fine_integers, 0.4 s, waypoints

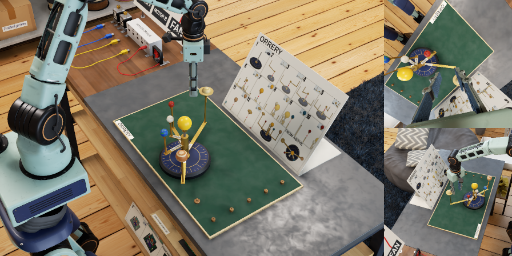R 545 62 214, 0 -1 -100, 55 84 -1, 43. Base. Camera -186 -1033 1242, 41 61 -68, 84 -55 1
54483,6191,21359,8952,30087,-232,4254,0,0,0

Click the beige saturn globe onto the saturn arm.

49065,6207,21538,4652,31051,-7,3434,-2,-5,0
